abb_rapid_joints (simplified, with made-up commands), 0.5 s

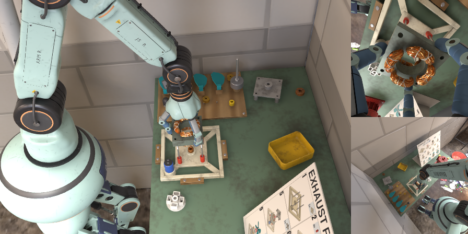R joints 12 9 130 3 33 0, 335 -71 120, 1 0 -100, 97 -24 1, 88, tips 0 -47 146, 48 24 146, -49 25 147. Torso joints 275. Base. Camera 215 -779 1035, 8 64 -77, 96 -25 -10
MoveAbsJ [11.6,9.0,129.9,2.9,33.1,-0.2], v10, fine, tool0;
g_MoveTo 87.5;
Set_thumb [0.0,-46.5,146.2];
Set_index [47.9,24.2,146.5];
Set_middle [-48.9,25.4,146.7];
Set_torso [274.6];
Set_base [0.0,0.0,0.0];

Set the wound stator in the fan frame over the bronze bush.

MoveAbsJ [10.7,9.8,130.2,1.3,31.4,2.9], v20, fine, tool0;
g_MoveTo 72.5;
Set_thumb [0.0,-17.9,138.3];
Set_index [-4.1,3.2,126.5];
Set_middle [2.9,3.0,127.6];
Set_base [0.0,-0.2,0.0];
